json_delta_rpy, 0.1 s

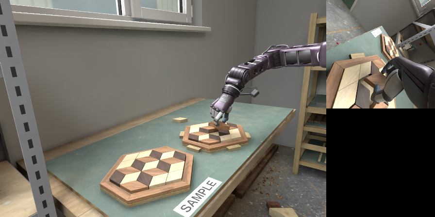R 466 -110 75, 19 -8 -98, 39 92 0, 21, tips 14 16 91, 14 61 92, 5 38 53, -8 36 48, -18 35 43. Base. Camera 378 679 359, 36 -90 -26, -93 -36 -5

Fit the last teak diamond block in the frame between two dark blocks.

{"arm": {"position": {"x": 0.1, "y": 0.7, "z": -1.7}, "rotation": {"roll": -0.1, "pitch": -0.1, "yaw": 0.5}, "grip": 0.07}}
